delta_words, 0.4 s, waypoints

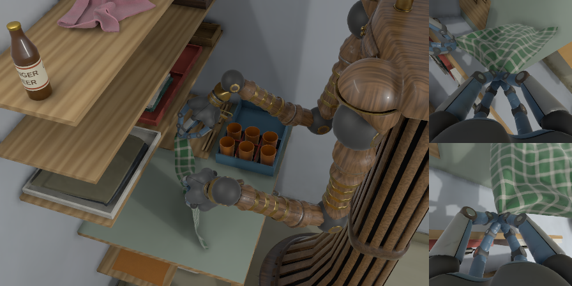R -137 1187 1144, -65 74 -14, -36 -48 -80, 10, tips 0 -21 175, 7 -4 176, 0 8 177, -7 -3 175. L -92 1188 890, -39 72 58, 75 61 -25, 0, tips 0 10 179, 10 0 179, 0 -10 179, -9 0 177. Base. Camera 1594, -1 74 68, 100 2 0

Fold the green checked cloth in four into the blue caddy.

R right 2 down 1 away 2 tipaway 0 close 10t500513492i475504481m500471478r525503481 L left 3 near 10t500477485i468500477m500531477r528500479 B500500500
